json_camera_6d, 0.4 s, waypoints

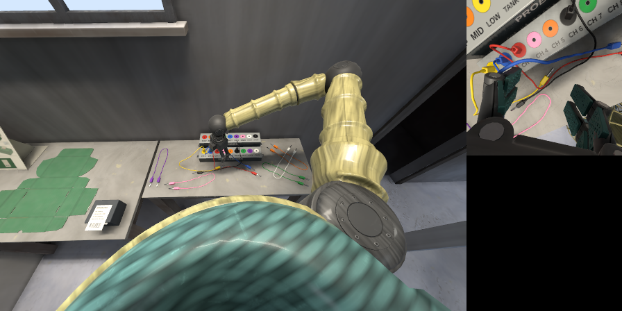R -76 -11 867, -5 52 86, 68 64 -35, 79. Base. Head -30 54. Camera 843, 0 -58 -81
{"arm": {"position": [-0.076, -0.011, 0.867], "rotation": [0.730, -0.566, 0.383, 0.681, 0.644, -0.348], "gripper": 0.079}, "base": [0.000, 0.000, 0.000], "head": [-0.532, 0.950]}

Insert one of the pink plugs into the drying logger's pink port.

{"arm": {"position": [-0.163, 0.030, 0.835], "rotation": [0.793, -0.194, 0.578, 0.470, 0.799, -0.376], "gripper": 0.079}, "base": [0.000, 0.000, 0.000], "head": [-0.529, 0.948]}
